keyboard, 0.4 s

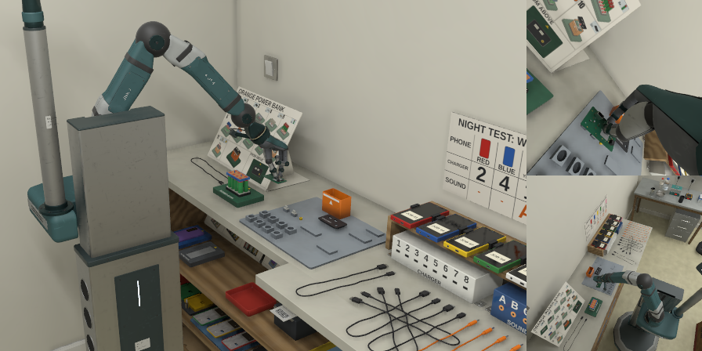R 51 820 2019, 12 98 -17, 82 0 57, 0, tips 14 38 125, 16 55 126, 6 45 65. Base. Camera 960, 0 38 93, 100 0 0

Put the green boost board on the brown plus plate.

B 108 0 0.0
